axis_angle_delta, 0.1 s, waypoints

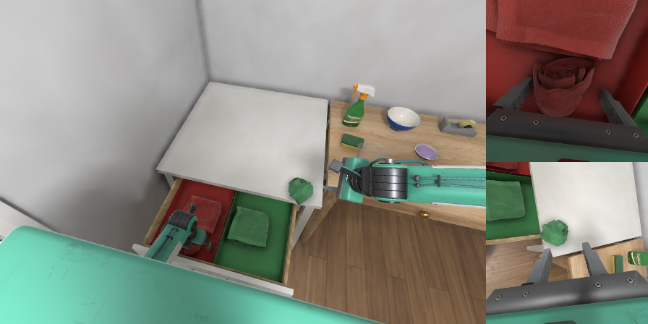R 565 -144 998, 50 38 -78, 84 -1 54, 50. L 374 279 652, 0 -2 -100, -2 -100 2, 110. Base. Head 14 52. Camera 127 18 1575, 60 15 -79, 24 -97 0

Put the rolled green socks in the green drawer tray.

right position: 0.3 0.1 -0.3; rotation: -0.15 0.71 -0.69 1.4; gripper: 9.0
left position: 0.0 0.2 0.3; rotation: -0.43 -0.83 -0.36 0.2
base: 0.0 0.0 0.0
head: 0.4 -0.1
